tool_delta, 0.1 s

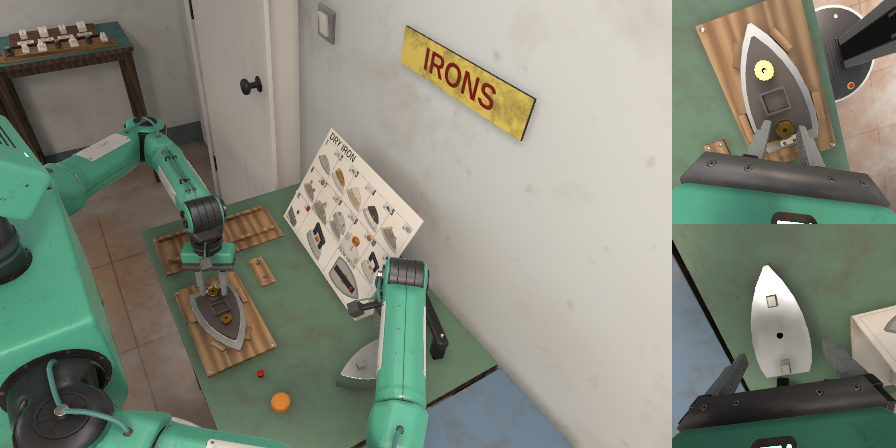R 151 865 589, 0 100 1, -41 0 91, 110. L -255 883 740, 1 99 -15, -100 0 -3, 38. Base. Camera 936, 3 67 74, 100 -4 0

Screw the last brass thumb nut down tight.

R500500500 L502500497500483501500 B500500500
